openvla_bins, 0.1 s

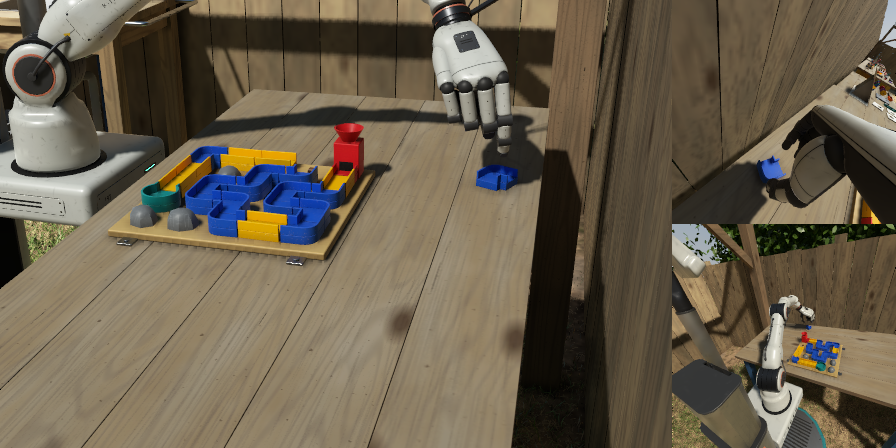R 265 -146 1418, 23 87 43, 11 42 -90, 39, tips 21 25 177, 21 108 178, 9 62 105, -14 57 94, -30 55 85. Base. Camera 545, -1 -91 -42

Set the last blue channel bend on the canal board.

128 132 130 128 128 128 74 128 128 128 128 128 128 128 128 128 128 128 128 128 128 128 128 128 128
